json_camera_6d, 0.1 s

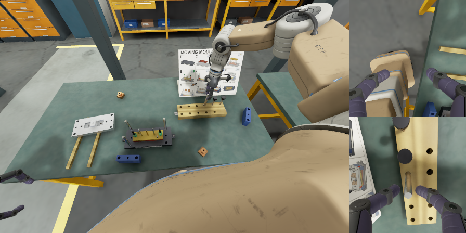R 195 -124 697, 0 56 83, -6 83 -56, 24, tips 0 -20 146, 0 20 147. L -493 253 385, 0 56 83, -25 -80 54, 58, tips 0 38 145, 0 -37 146. Base. Head -24 56. Camera 633, 0 -56 -83
{"right": {"position": [0.195, -0.124, 0.697], "rotation": [0.998, 0.050, -0.034, -0.061, 0.829, -0.555], "gripper": 0.024, "thumb": [0.000, -0.020, 0.146], "index": [0.000, 0.020, 0.147]}, "left": {"position": [-0.493, 0.253, 0.385], "rotation": [-0.969, 0.206, -0.136, -0.247, -0.802, 0.543], "gripper": 0.058, "thumb": [0.000, 0.038, 0.145], "index": [0.000, -0.037, 0.146]}, "base": [0.000, 0.000, 0.000], "head": [-0.426, 0.976]}

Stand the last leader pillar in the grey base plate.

{"right": {"position": [0.195, -0.124, 0.696], "rotation": [0.998, 0.051, -0.034, -0.061, 0.829, -0.555], "gripper": 0.013, "thumb": [0.000, -0.016, 0.146], "index": [0.000, 0.014, 0.147]}, "left": {"position": [-0.493, 0.253, 0.385], "rotation": [-0.969, 0.207, -0.135, -0.247, -0.802, 0.543], "gripper": 0.058, "thumb": [0.000, 0.038, 0.146], "index": [0.000, -0.037, 0.147]}, "base": [0.000, 0.000, 0.000], "head": [-0.426, 0.976]}
